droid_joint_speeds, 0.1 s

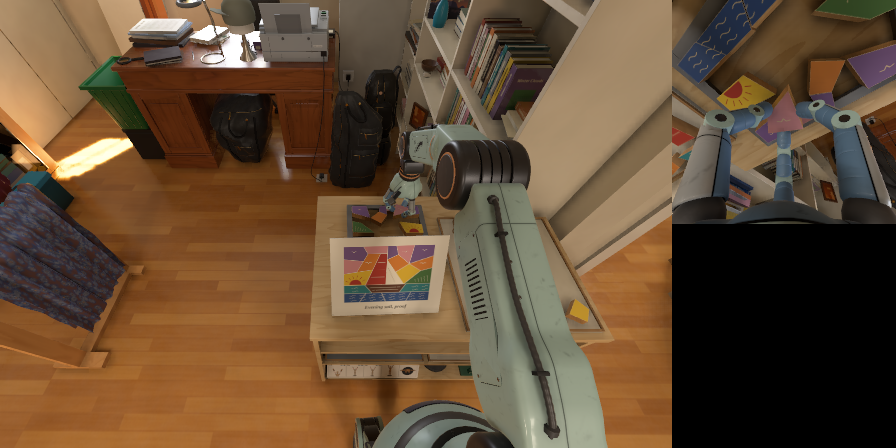R joints 1 63 59 -1 54 -22, 649 -10 78, -1 -1 -100, 93 38 -2, 32, tips 0 -24 147, 20 12 146, -21 12 146. Torso joints 314. Base. Camera 43 209 798, 60 -1 -80, -1 -100 0

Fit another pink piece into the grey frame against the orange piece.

[-0.28, 0.26, -0.58, -0.05, 0.32, -0.63, 0.88, 0.000, 0.000, 0.000, 0.000, 0.000, 0.000, 0.000, 0.000, 0.000, 0.000, 0.000, 0.000, 0.00]
